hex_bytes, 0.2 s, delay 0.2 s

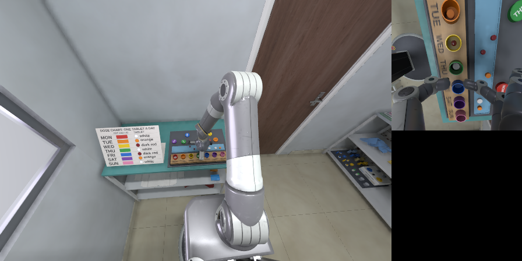R 44 843 506, 0 100 0, 7 0 100, 26, tips 0 -26 158, 30 121 160, 0 24 160, -30 123 159. Base. Camera 920, 0 76 65, 100 0 0

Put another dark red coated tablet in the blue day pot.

7FA7FE801800800800D61800800800800800800800800800800800800800800800
